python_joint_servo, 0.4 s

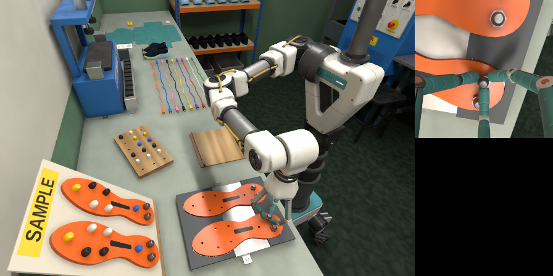R joints 88 -5 -80 80 -100 99 112, 437 215 876, 0 0 -100, -88 48 0, 12, tips 0 -13 198, 11 5 199, -11 7 199. Torso joints 276. Base. Camera 777 452 1529, -34 -66 -67, -90 44 2
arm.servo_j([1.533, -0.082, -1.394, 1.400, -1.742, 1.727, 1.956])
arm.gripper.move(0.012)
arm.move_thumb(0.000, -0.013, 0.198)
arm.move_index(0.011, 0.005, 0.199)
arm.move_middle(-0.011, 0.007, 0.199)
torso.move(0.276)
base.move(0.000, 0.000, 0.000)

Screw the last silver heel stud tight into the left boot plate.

arm.servo_j([1.503, -0.082, -1.365, 1.402, -1.778, 1.752, 2.762])
arm.gripper.move(0.001)
arm.move_thumb(0.000, -0.002, 0.195)
arm.move_index(-0.005, -0.004, 0.192)
arm.move_middle(0.005, -0.004, 0.192)
